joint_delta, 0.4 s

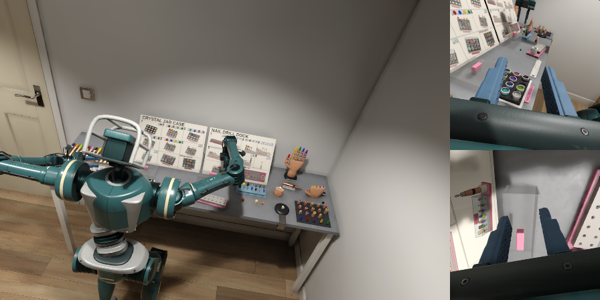R joints 109 58 -117 74 -80 83 -93, 518 -446 136, 1 -3 -100, -96 -26 0, 35. L joints 34 98 -69 119 14 56 50, 329 242 187, 26 -97 0, -97 -26 1, 44. Torso joints 335. Base. Camera -843 -384 1369, 78 -2 -63, 10 -98 16

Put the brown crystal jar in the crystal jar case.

R498499501486499501496500 B500500500
